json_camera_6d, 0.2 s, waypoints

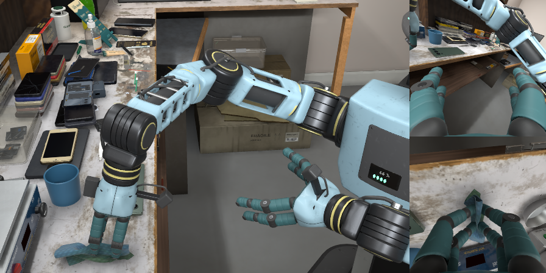R -169 189 776, -24 91 34, 2 35 -94, 0, tips 18 -7 131, 19 8 132, -19 7 133, -19 -8 133. L 117 85 806, -65 -24 72, 67 -63 40, 112, tips 19 66 131, 19 -66 131, -19 -66 131, -19 66 131. Camera 599, 0 -85 -53
{"right": {"position": [-0.169, 0.189, 0.776], "rotation": [0.972, 0.214, 0.100, 0.019, 0.353, -0.936], "gripper": 0.000, "thumb": [0.018, -0.007, 0.131], "index": [0.019, 0.008, 0.132], "middle": [-0.019, 0.007, 0.133], "ring": [-0.019, -0.008, 0.133]}, "left": {"position": [0.117, 0.085, 0.806], "rotation": [-0.356, -0.741, -0.570, 0.668, -0.628, 0.399], "gripper": 0.112, "thumb": [0.019, 0.066, 0.131], "index": [0.019, -0.066, 0.131], "middle": [-0.019, -0.066, 0.131], "ring": [-0.019, 0.066, 0.131]}}

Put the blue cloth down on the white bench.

{"right": {"position": [-0.169, 0.189, 0.776], "rotation": [0.972, 0.214, 0.100, 0.019, 0.352, -0.936], "gripper": 0.000, "thumb": [0.018, -0.010, 0.128], "index": [0.019, 0.004, 0.126], "middle": [-0.019, 0.001, 0.126], "ring": [-0.019, -0.002, 0.126]}, "left": {"position": [0.117, 0.085, 0.806], "rotation": [-0.356, -0.740, -0.570, 0.668, -0.628, 0.399], "gripper": 0.112, "thumb": [0.019, 0.066, 0.131], "index": [0.019, -0.066, 0.131], "middle": [-0.019, -0.066, 0.131], "ring": [-0.019, 0.066, 0.131]}}
